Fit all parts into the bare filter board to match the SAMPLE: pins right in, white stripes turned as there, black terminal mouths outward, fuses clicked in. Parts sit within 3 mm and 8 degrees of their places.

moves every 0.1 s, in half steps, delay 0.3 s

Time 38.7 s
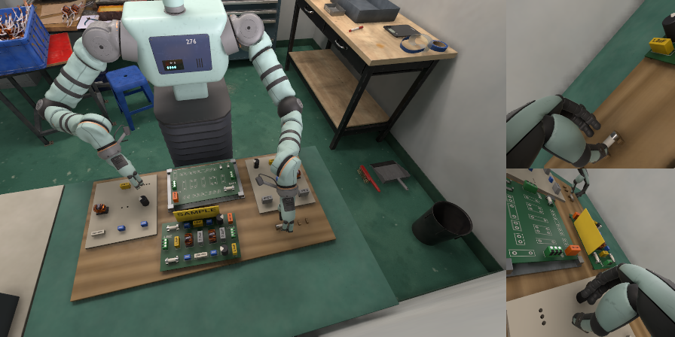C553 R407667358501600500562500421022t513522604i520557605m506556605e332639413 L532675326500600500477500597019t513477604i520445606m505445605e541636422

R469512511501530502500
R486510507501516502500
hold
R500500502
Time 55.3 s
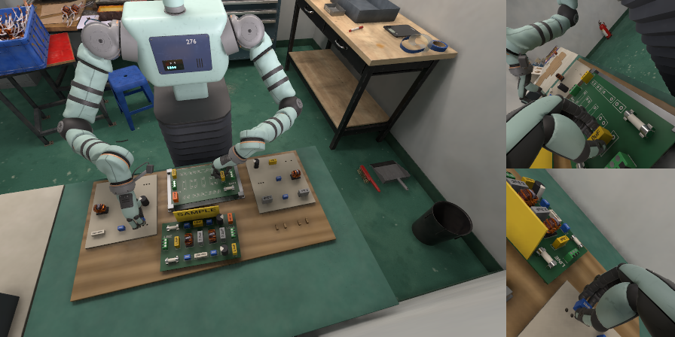C553 R420672326500600500523500403007t513529604i520549605m506549605e356643394 L480673371497600500598503519009t513472604i519450605m505451605e543643433

hold
hold
L500500502
L500502502t500493498i500504499m500504499
L500502502t500498499i500501499m500501499
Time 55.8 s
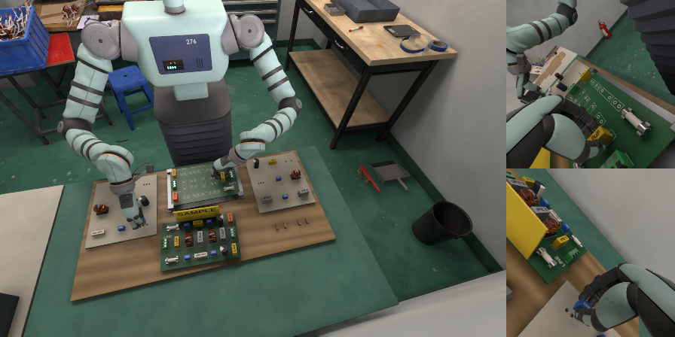C553 R420672326500600500523500403007t513529604i520549605m506549605e356643394 L480674371497600500598503520009t513472604i519450605m505451605e543644433

R501494502 Lt500501500i500499500m500499500
R505484505 Lt500501500
R514472511 L500494502t500502500i500498500m500498500
R537460527500502500500 L500482502t500502500i500497500m500497500
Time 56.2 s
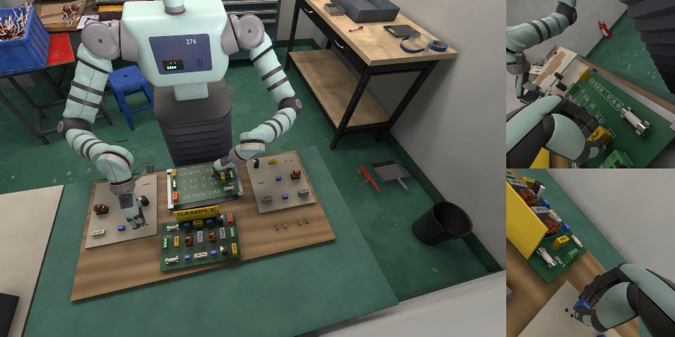C553 R420672326500600500523500403007t513529604i520549605m506549605e356643394 L480675371497600500598503520010t513472604i520450605m505450605e543644433

R558456542 L504472501500498500500t500504500i500496500m500496500
R578470555 L517466498500488500500t500503500
R590486564498502500500 L530464495500476500500m500498500
R595502567 L550476487500460500500e523496524
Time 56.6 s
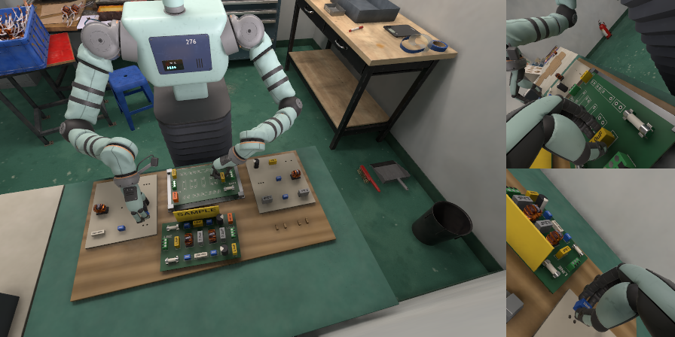C553 R426666330500600500522500403007t513529604i520549605m506549605e359643393 L480672371497600500598503520015t513475604i520447605m505448605e543643433

R593514567500502500500 L568488481500446500500e524502536
R581522560 L579496479500438498500e525502541
R565522548 L583498478500434498500e522500540
R540518530 L582498476500432498500e517500535
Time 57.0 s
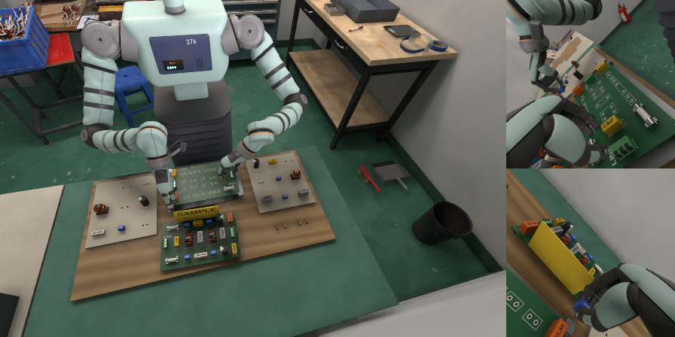C553 R445665344500600499521499402007t513529604i520549605m506549605e373648392 L489667368497600499590503543020t512477604i520445605m505445605e548641435

R517512516 L582498476500432498500e512500527
R504506507 L582500474500432498500e508504520
L582504474500432498500
L582510476501432496500
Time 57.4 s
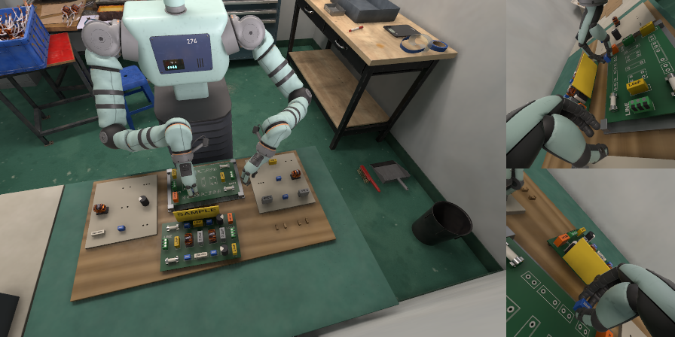C553 R458670352500600499521499402007t513529604i520549605m506549605e385651395 L507667363498600499558502581020t512477604i520445605m505445605e553641444

R498496501t502510497i499495498m499494497 L581514478501432496500
L570516479500440498500
R498496501498502500500 L557516483500452498500i500499500m500499500
L535512490500470498500
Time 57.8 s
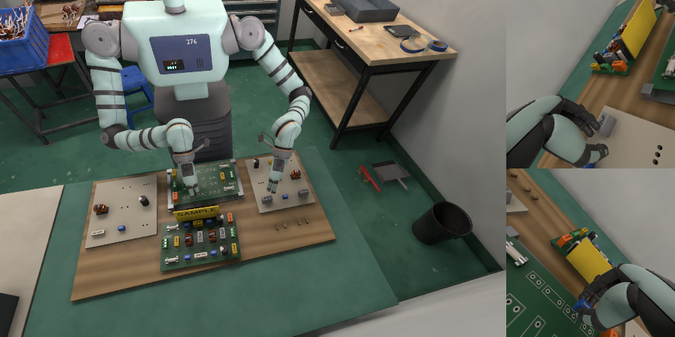C553 R458670353500600499521499402007t513529604i520549605m506549605e385652396 L526669357499600500510500600020t512477604i520445605m505445605e554641448

R498498501500500500500 L515508495499484498500
R498502501 L504502499
R498504501
hold
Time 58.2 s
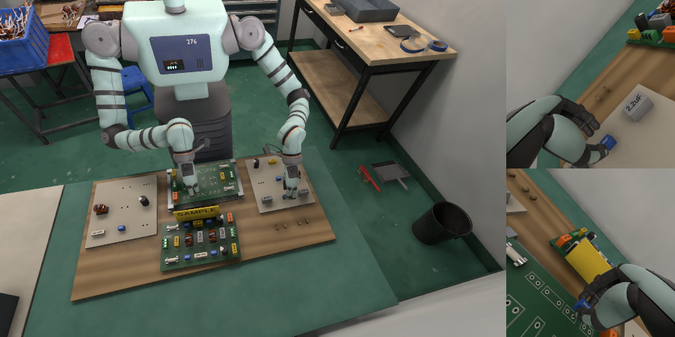C553 R458670353500600498520498402007t514529604i521549605m505548605e385652396 L538672354499600500479500598020t512477604i520444605m505444605e552643447

R498500501
R498500501
hold
hold
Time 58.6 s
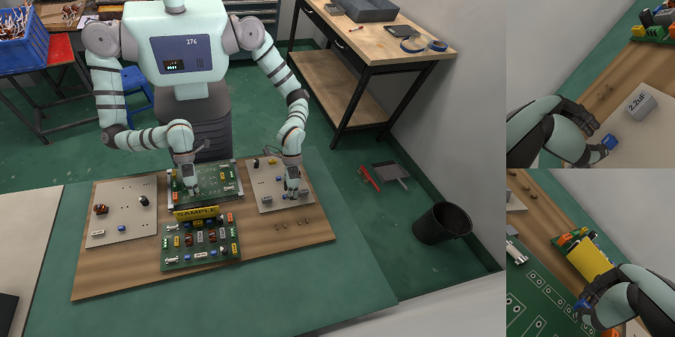C553 R458671353500600499520499402007t514529604i521549605m505548605e385652396 L538673354500600500477500597021t512477604i520444605m505444605e552643447

Rt500510497m500496498
hold
hold
L498496501
hold
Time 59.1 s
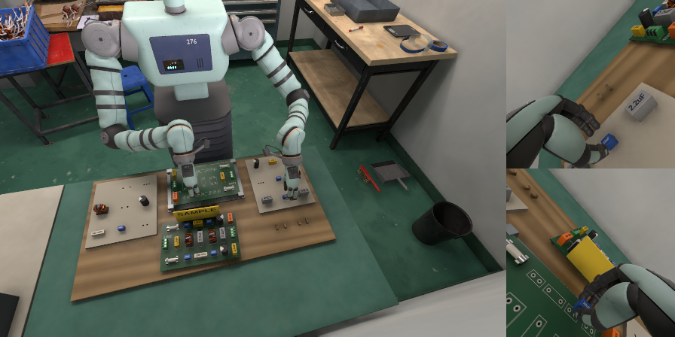C553 R458672353500600499520499402007t514529604i521549605m505549605e385652396 L538673353500600500477500597021t512477604i520444605m505444605e552643447

hold
R500500502502498500500 L496506501
R500504502501496502500 L493514503
R498506501 L495518503502498500500
R498506501500498500500 L498518501t500497500i500503500m500503500
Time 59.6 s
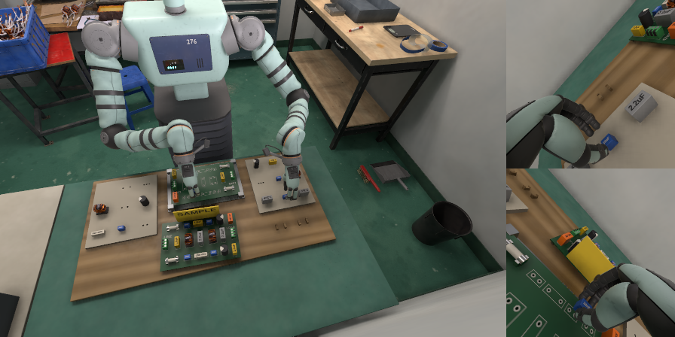C553 R458672353500600499520499402008t513529604i521549605m505549605e385652396 L538673353500600500477500597021t512477604i520444605m505444605e552643447

R498504501 L498512501t500495500i500505500m500505500
R498504501 L498506501i500505500m500505500
R498504501 Lt500495500i500505500m500505500
R498504501 Lt500496500i500505500m500505500
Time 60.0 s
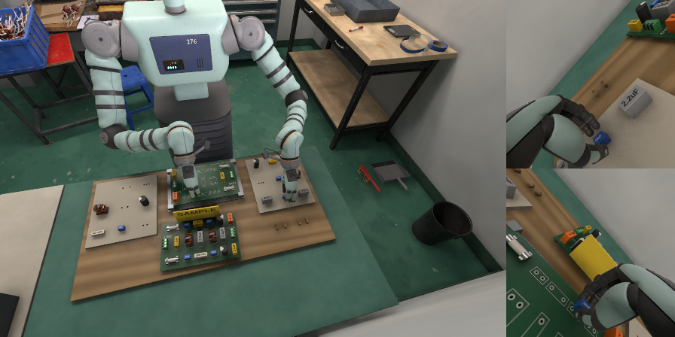C553 R458673353499600500522500403008t513529604i521549605m505549605e384652396 L537677354499600501476499597020t512477604i520444605m505445605e551645447

Lt500498500i500505500m500505500
Lt500497499i500501499m500501499
Lt501493498i499502499m500502498
Lt501488496i499503498m500504497
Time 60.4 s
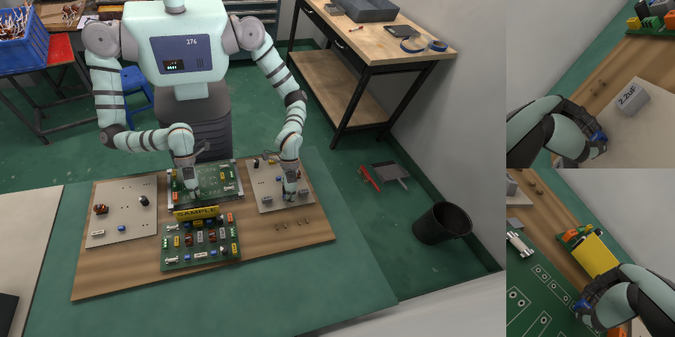C553 R458675353499600500523500403008t513529604i521549605m505549605e384652396 L537678354500600501477499597010t513472605i520450606m505450606e550645447

L498490501i499505498
L498480501t501489496i499506498m500505498
L498470501
L498464501
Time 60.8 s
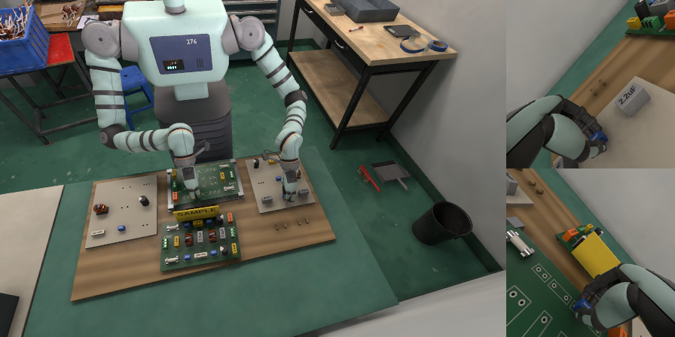C553 R458675353499600500523500403008t513529604i521549605m505549605e384652396 L537678354500600501477499597008t513471604i520450605m505451605e550645447

L498474501m499506498
hold
hold
hold
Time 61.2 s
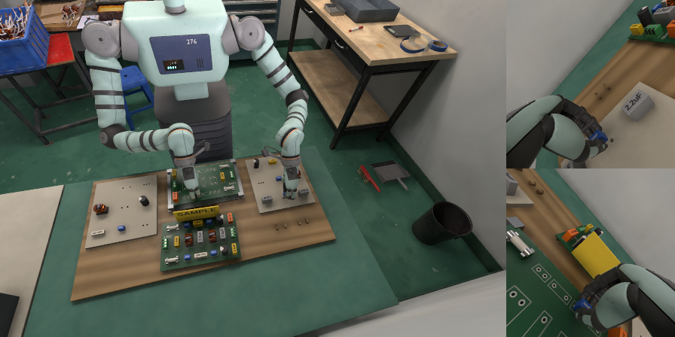C553 R458675353499600500523500403008t513529604i521549605m505549605e384652396 L537673354500600500476499597008t513471604i520451605m506451605e551644446

R500500502
R500502502t500508498i499496499m500497499
R498502501t500503500i500499500m500499500
Rt500499500i500501500m500501500
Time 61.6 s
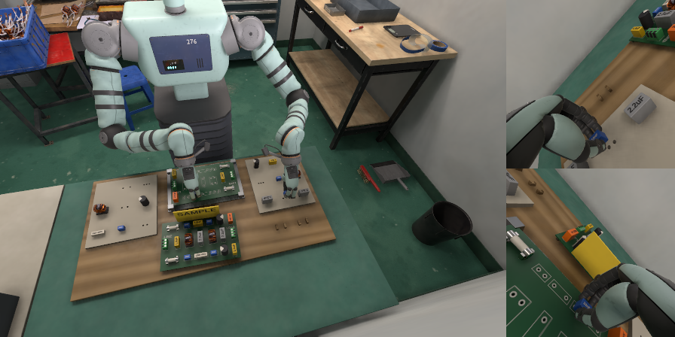C553 R458675353499600500523500403008t513529604i521549605m505549605e384652396 L537672354499600501476499597008t513471604i520451605m505451605e552643446

Rt500499500i500501500m500501500
R498494501t500498500i500502500m500502500 L498494501
R498484501t500498500i500503500m500503500 L489484502
R496472501t500497500i500503500 L477474503
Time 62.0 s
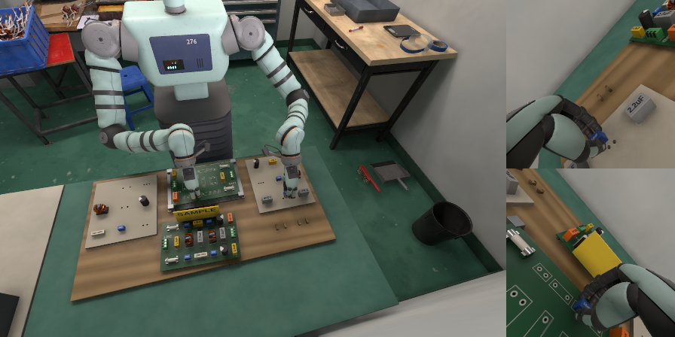C553 R458676353499600500523500403009t513528605i521549606m505549605e384652396 L537672354500600501477499597008t513471604i520451605m505451605e552643446

R483462494t500498500i500503500m500503500 L445474506
R467458484 L412480506
R441470470 L390486507498500500500
R418484456i499501500m500501500 L375494508
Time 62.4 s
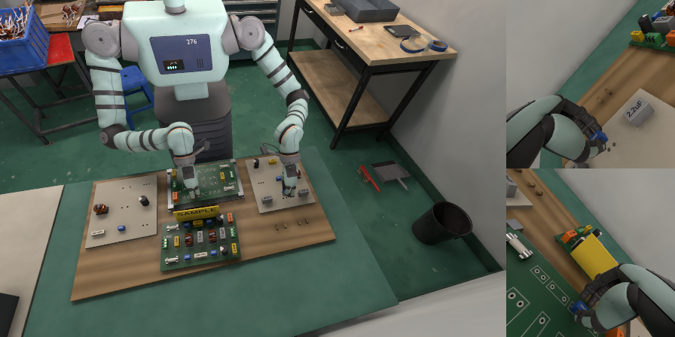C553 R458673353499600500523500403014t513525605i521552605m505552605e384652396 L535670354500600500476499597008t513471604i520451605m505451605e551643445

R405494449e420478490 L369496507
R401498448e415472493 L371496507498502500500
R399500448 L375498510
R399504448500500500500 L381498509
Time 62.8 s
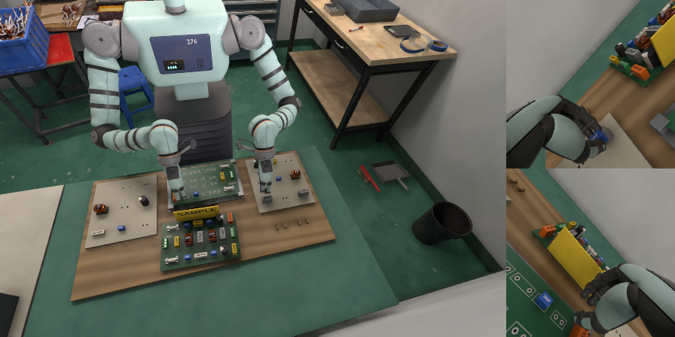C553 R446667346499600500523500403017t513524605i520554605m505554605e376650395 L512667355500600500476500597008t513471604i520451605m505451605e542648439

R401510448 L408500507500500502500
R405514449500500498500 L437504506
R418514456 L466510504
R436512465t500498500i500501500m500502500 L491512504
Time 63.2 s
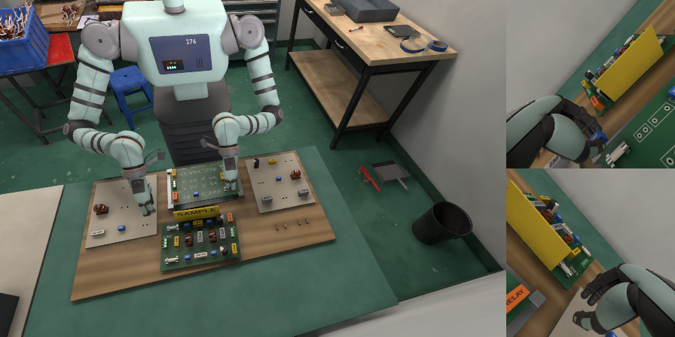C553 R424668334499600500523500403018t513524605i520555605m505555605e358644395 L484667356500600499477501597007t513471604i520451605m505451605e524654432

R462510479 L501508502
R481506492m500501500
R492502498 L503500503
L501502502
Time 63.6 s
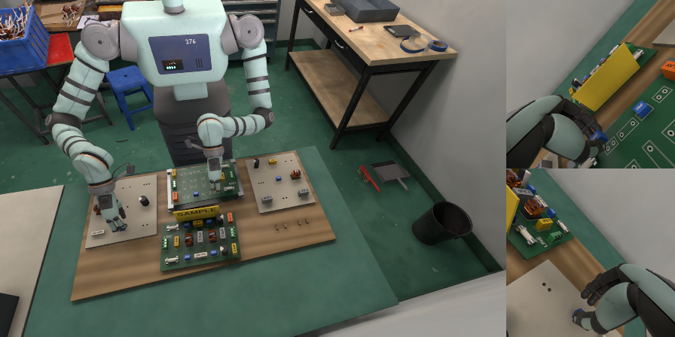C553 R405672323501600501523500403018t513524605i520555605m505555605e347639397 L475670357500600499477501597007t513471604i520451605m505451605e518655431

L500502502
L501502502
hold
hold
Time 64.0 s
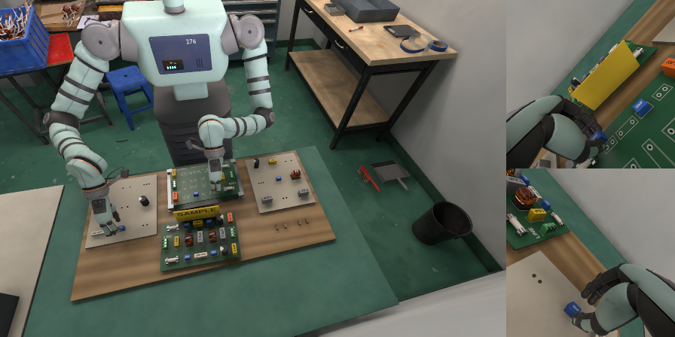C553 R402673322500600500523500403021t513522605i520556606m505556605e346639398 L475671357499600499477501597007t513471604i520451605m505451605e518655431

hold
hold
hold
R503496503 L503498503
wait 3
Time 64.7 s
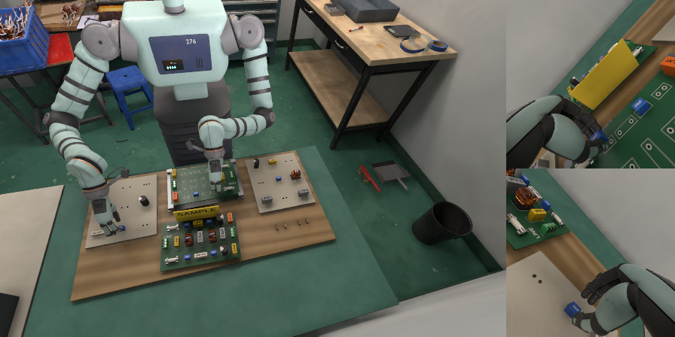C553 R402673322500600500523500403021t513522605i520556606m505556605e346639398 L475671357499600499477501597007t513471604i520451605m505451605e518655431

R503504503 L501500502499502498500
R503514503 L501504502499504498500
R501518502 L501506502
R502518500t500504500i500497500m500498500 L501504502t500490497m500506497
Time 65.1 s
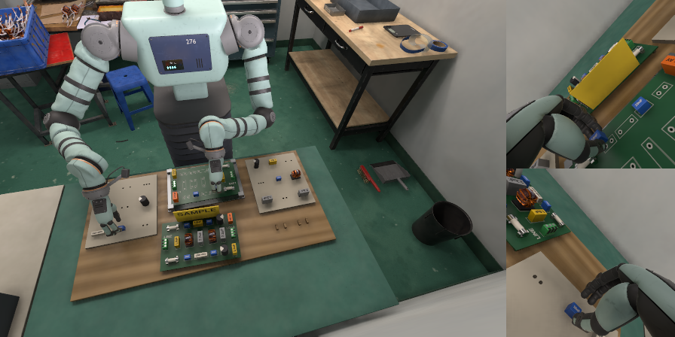C553 R403673322500600500523500403021t513522605i520556606m505556605e346639398 L476672357500600499477501597007t513471604i520451605m505451605e518655431

R501512502t500506500i500494500m500495500 L501504502
R501506502 L501504502
R501502502t500505500i500494500m500495500 L500504502
Rt500505500i500494500m500495500 L500504502
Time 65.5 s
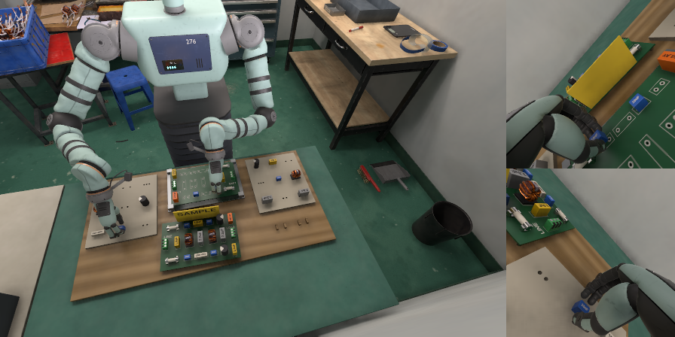C553 R403678322500600500523500403018t513524605i520554606m505555605e347641399 L476673357500600498479502598007t513471604i520451605m506451605e519655432

Rt500501500i500497500m500495500
Rt500504498i500498498m500499499
Rt501509497i499497498m500498498
R500496502t501514496i499495498m500497498
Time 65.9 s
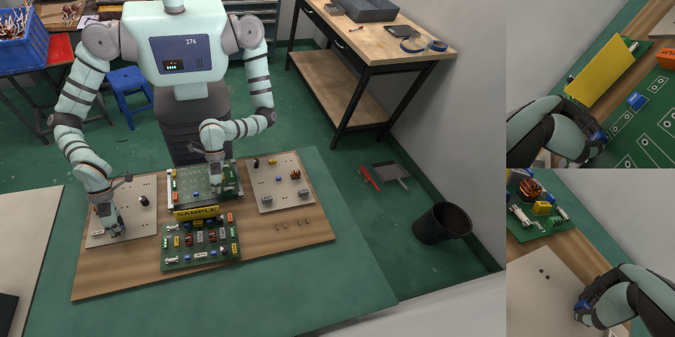C553 R403678322500600500523500403009t513528605i520549606m505550606e347641399 L476675357500600498479502598008t512471604i520451605m506451605e520655432

R500488502t501512496m500496498
R501480502i499494498
R501470502i499493498
R501464502
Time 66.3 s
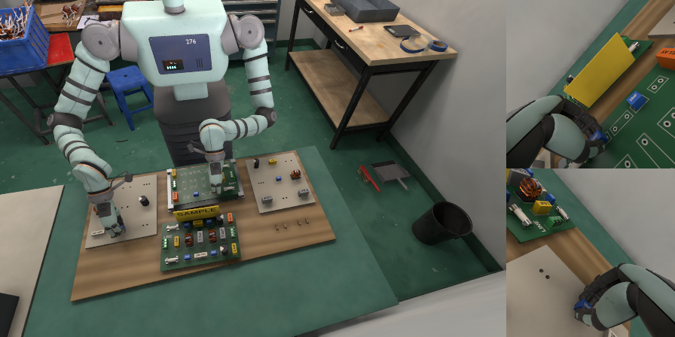C553 R403678322500600500523500403008t513529604i520549606m505550605e347641399 L476675357500600498479502598008t512471604i520451605m506451605e520655432

R501474502
hold
hold
hold
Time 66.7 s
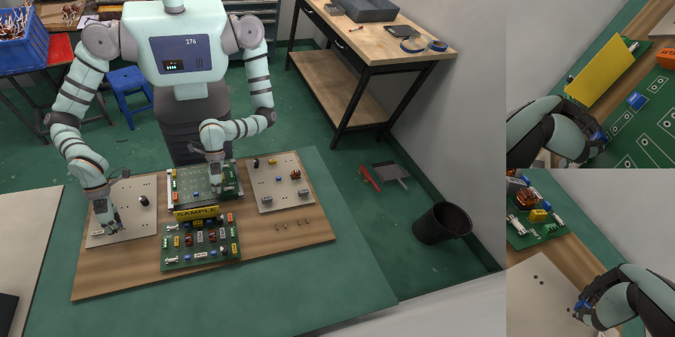C553 R403673322500600500523500403007t513529604i521549606m506550605e346639398 L476675357500600498479502598008t512471604i520451605m506451605e520655432

L501500502
L501502502t501492498i500503499m499504498
L501502502t500497499i500501499m500501499
R501494502 Lt500501500i500499500m500499500
R504484507 L501498502t500501500i500499500m500499500
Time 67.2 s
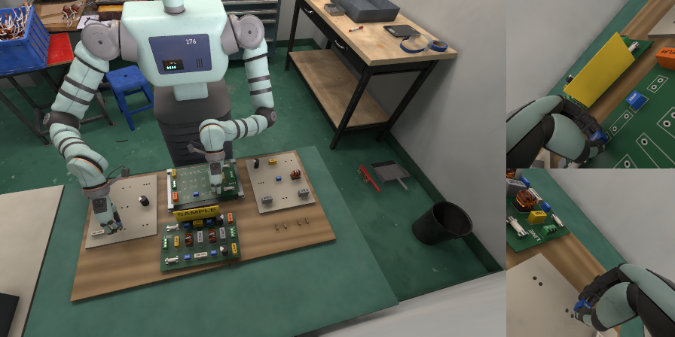C553 R403672322500600500523500403007t513529604i521548606m506550605e346639397 L476675357500600498479502598008t512471604i520451605m506451605e520655432

R513472515 L501494502t500502500i500498500m500498500
R529464533 L501484502t500502500i500497500m500497500
R547462554498502500500 L505472505t500503500i500497500m500497500
R563474574498504500500 L517462514t500502500i500497500m500496500
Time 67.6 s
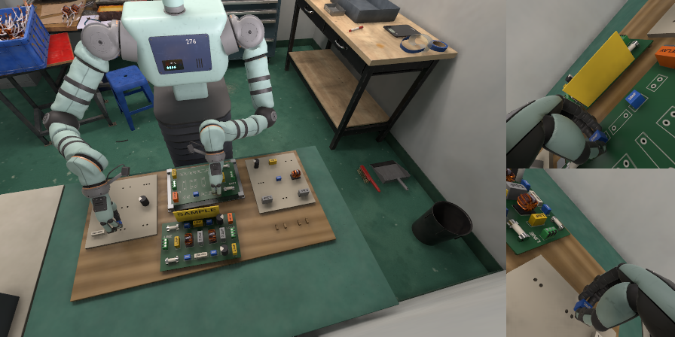C553 R404670323500600500523500403007t513529604i521548606m506550605e346639397 L476676357500600498479502598011t512473604i520450605m506450605e520655432

R572488587500504500500 L531460524e517500508
R580496590500504500500 L555472537
R580498590500504500500 L575486550502500500500i500499500
R579500592500504500500 L588494562
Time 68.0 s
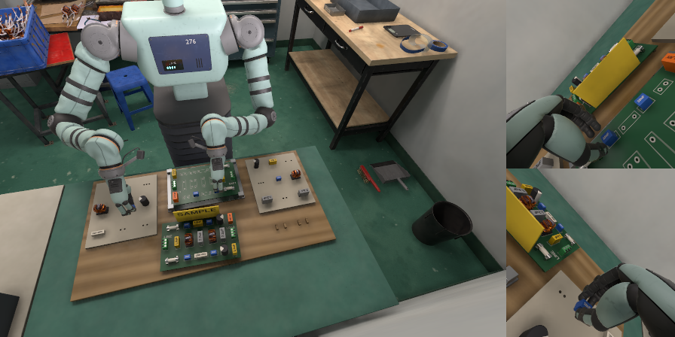C553 R415664336501600499521499402007t513529604i521548606m506550605e348641397 L478669359500600498479502598017t512476604i520446605m506446605e520655433

R579504592500504500500t502511497m499495498 L594498565502498499500e569498575
R578510590500504500500 L595500567e574488579
R574514587500504500500 L595502567
R566516577500504500500 L594506565
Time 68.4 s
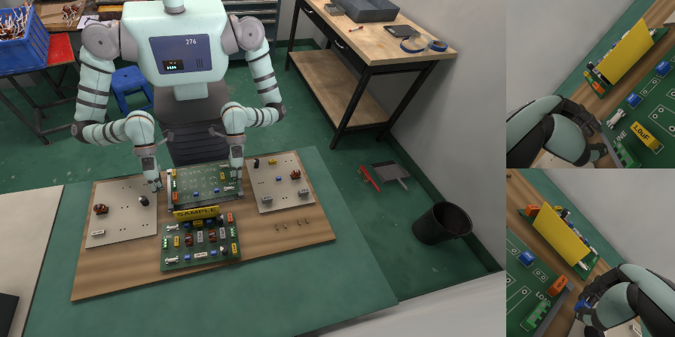C553 R432665356501600498518498402007t513529604i521548606m506550605e360650400 L495667370500600498479502598018t512476604i520445605m506445605e530657443

R553514564 L590510564502498500500
R532512540 L577512557
R514508520500500500500 L561512545t500502500i500498500m500499500
R502504509 L539510527
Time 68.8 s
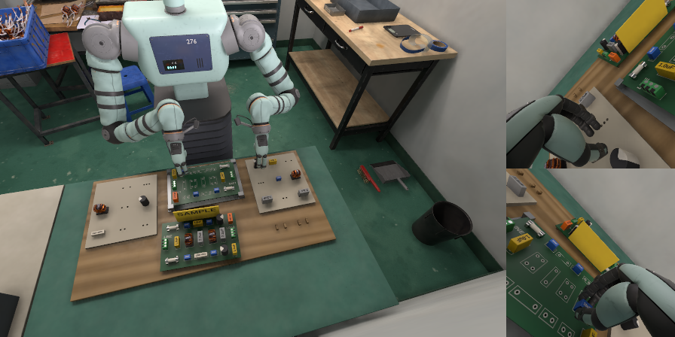C553 R448668373501600497515497401007t513529605i521548606m505550605e378660409 L516668384500600499478501598018t512476604i520445605m506445605e546653463

L518506512
R498500500 L505502505500498498500
R498502500e494496490
R498504501
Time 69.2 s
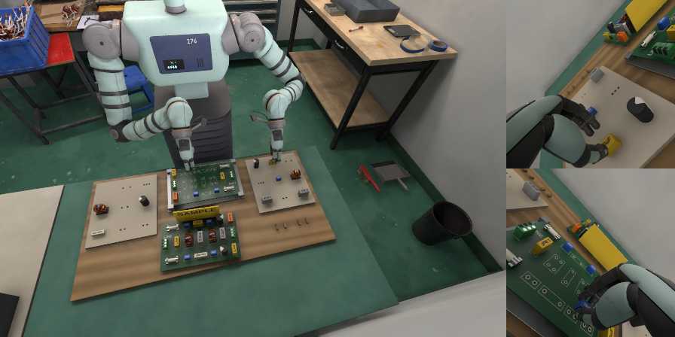C553 R451670378501600497514497401007t513529605i521548606m505550605e382662412 L528671393500600499477500597021t512477604i520444605m506444605e554646480

R498502501
hold
hold
hold
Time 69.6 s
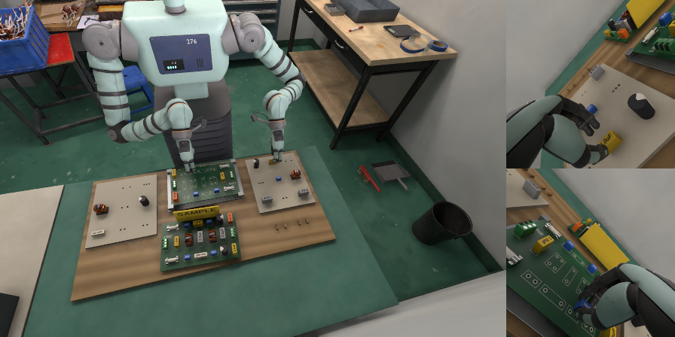C553 R451671377501600497515497401007t513529605i521548606m505550605e381661411 L529672393500600500477500597022t512478604i520443605m506444605e554646481

R498498501
R494498501 L494496499
hold
Ri498493497
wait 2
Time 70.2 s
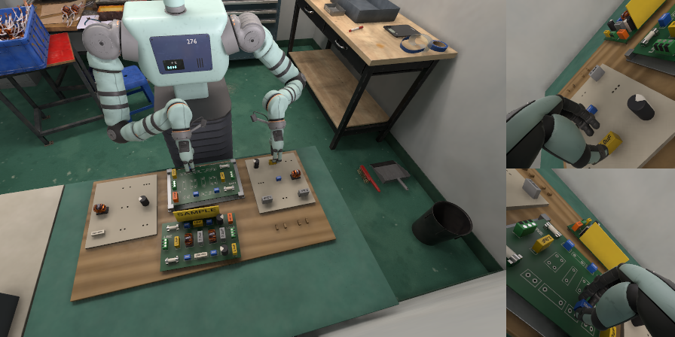C553 R451672377501600498515497401007t513529605i521548606m505550605e381661411 L528671393500600500477500597022t512478604i520443605m506444605e554646481

R500502502498500500500 L497508503500502500500
R498504501 L497518503
R498504501498500501500 L498520501500502500500
R498506501 L498518501t501497500i500502500m500503500
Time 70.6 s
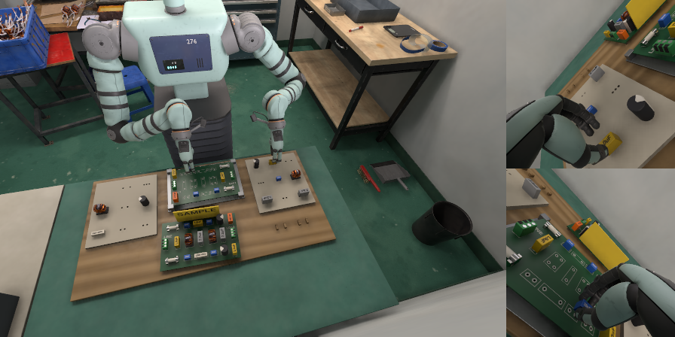C553 R451672377501600497515497401007t513529605i520548605m505550605e380661411 L528672393500600500477500597022t512478604i520443605m506444605e554646480

R498506501 L498514501t501495500i500504500m500505500
R498504501 L498508501i500504500m500505500
R498504501 Lt500496500i500504500m500505500
R498504501 Lt500496500i500504500m500505500
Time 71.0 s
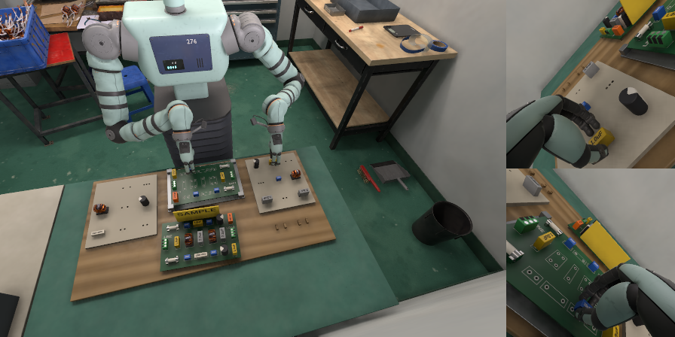C553 R451674377500600496515496401007t513529605i520548605m505550605e380661411 L528677393500600500478500598019t512477604i520444605m506445605e553647482

Lt500496500i500504500m500505500
Lt500501500i500505500m499500500
Lt500497499i500501500m499502499
Lt500492498i499502499m499504498
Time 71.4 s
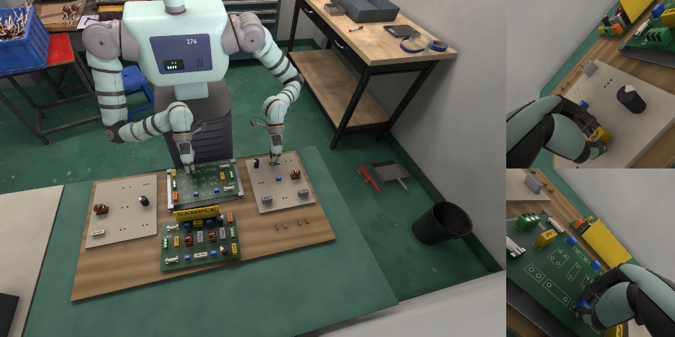C553 R451675377500600496515496401007t513529605i520548605m505550605e379661410 L528678393500600500478500598011t513473605i520449605m506450606e552647483

L498490501t501487496i499503498m500506497
L498480501
L500470502t501488496i499505498m500506497
L498464501
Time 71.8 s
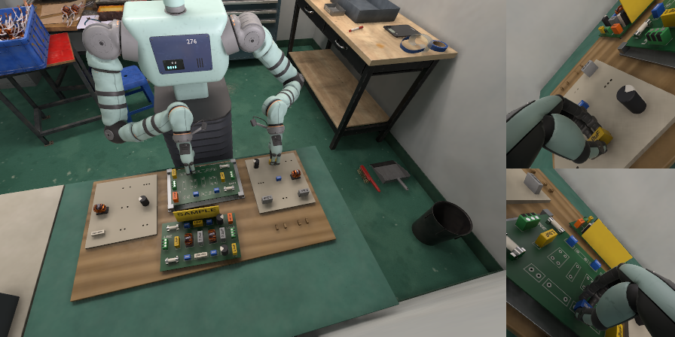C553 R451675377500600496515496401007t513529605i520548605m505550605e379660410 L528677393500600500478500598010t513473605i520450605m505451606e552647483

L498474501
L498490501
hold
hold
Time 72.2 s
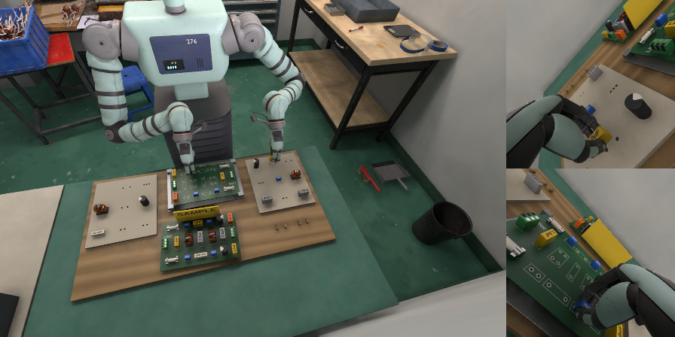C553 R451675377500600496515496401007t513529605i520548605m505550605e379660410 L528672393500600500478500598008t513471604i520450605m506451605e554646481

R498500501
R498502500t501508497i499495498m500497498
R498502500t500503499i500498499m500499499
R498500501t500499500i500501500m500501500
Rt500499500i500502500m500502500
